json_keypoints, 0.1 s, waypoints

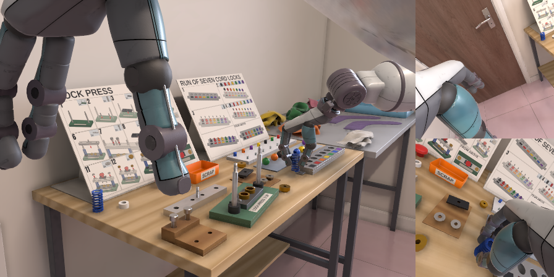R 664 -450 54, 0 0 -100, 97 -25 0, 15, tips 22 42 152, 34 78 154, 9 77 154. L 598 428 306, 0 0 -100, -100 0 0, 119, tips 22 14 152, 30 -130 154, 6 -130 154. Base. Camera 396 625 387, 45 -86 -24, -88 -47 2
{"right": {"points": [663.6, -450.5, 174.4, 646.9, -445.9, 54.4, 680.6, -454.6, 54.5], "thumb": [22.0, 41.9, 152.4], "index": [33.7, 77.7, 154.2], "middle": [9.0, 76.7, 154.3]}, "left": {"points": [598.2, 428.0, 426.4, 528.5, 427.9, 306.5, 667.5, 428.1, 306.3], "thumb": [21.5, 13.6, 151.9], "index": [29.9, -129.6, 153.6], "middle": [5.8, -130.2, 154.5]}, "base": [0.0, 0.0, 0.000]}

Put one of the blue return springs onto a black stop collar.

{"right": {"points": [672.2, -415.2, 226.5, 662.9, -411.8, 106.4, 682.7, -417.2, 106.5], "thumb": [22.4, 54.3, 148.9], "index": [32.5, 71.5, 152.5], "middle": [8.8, 69.2, 151.4]}, "left": {"points": [597.9, 428.1, 426.3, 528.3, 428.1, 306.4, 667.3, 428.2, 306.2]}, "base": [0.3, 0.2, 0.001]}
